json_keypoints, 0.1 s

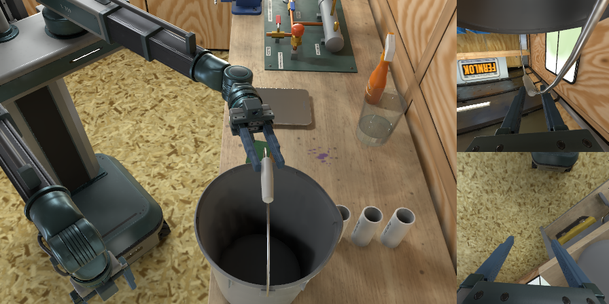R 793 -170 991, 0 0 -100, 0 100 0, 80. L 889 154 1252, 87 -49 10, 50 87 -5, 30. Camera 1164 -182 1800, -48 42 -77, 67 74 -1
{"right": {"points": [793.4, -170.0, 1110.8, 793.1, -220.0, 990.8, 793.1, -120.0, 990.8]}, "left": {"points": [785.2, 213.2, 1240.3, 901.6, 176.0, 1250.4, 876.4, 132.3, 1253.1]}}

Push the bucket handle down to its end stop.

{"right": {"points": [793.2, -170.1, 1110.9, 793.1, -220.1, 990.9, 793.1, -120.1, 990.9]}, "left": {"points": [805.0, 229.1, 1240.3, 923.1, 195.9, 1242.7, 900.1, 153.6, 1257.9]}}
